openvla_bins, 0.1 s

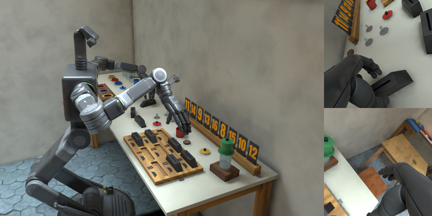R 68 77 1231, 1 92 40, 72 27 -64, 96, tips 15 -12 123, 21 106 124, 4 106 125, -13 107 122, -28 104 102. L -104 -66 2174, 1 92 39, -60 -31 74, 48, tips 15 -15 125, 24 -78 126, 7 -78 125, -10 -41 66, -21 -39 60. Base. Camera 850, -1 -92 -40

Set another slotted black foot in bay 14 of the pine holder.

128 128 128 128 128 128 255 128 128 128 128 128 128 128 128 128 128 128 128 128 128 128 128 132 130 128 128 128 128 128 128 128 128 128 128 128 128 128 128 128 128 128 128 128 128 128 128
